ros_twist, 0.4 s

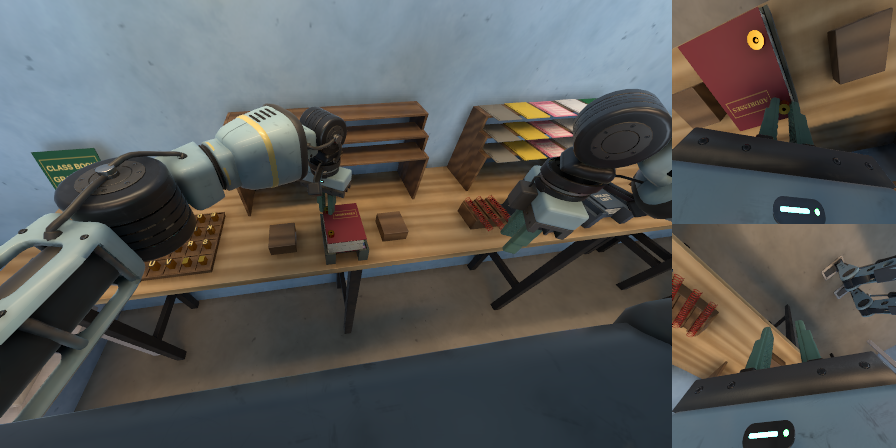R 362 -369 1040, -1 0 -100, -87 49 1, 32. L 571 -46 959, 0 -1 -100, 53 85 -1, 15. Base. Head -8 49. Camera 157 -11 1373, 65 -9 -76, -14 -99 0

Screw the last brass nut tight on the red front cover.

right_twist: {linear: {x: 0.000, y: 0.000, z: 0.000}, angular: {x: 0.00, y: 0.00, z: 0.00}}
right_gripper: {position: 0.032}
left_twist: {linear: {x: 0.000, y: 0.000, z: 0.000}, angular: {x: 0.00, y: 0.00, z: 1.27}}
left_gripper: {position: 0.030}
cmd_vel: {linear: {x: 0.000, y: 0.000}, angular: {z: 0.000}}
head: {pan: 0.00, tilt: 0.00}
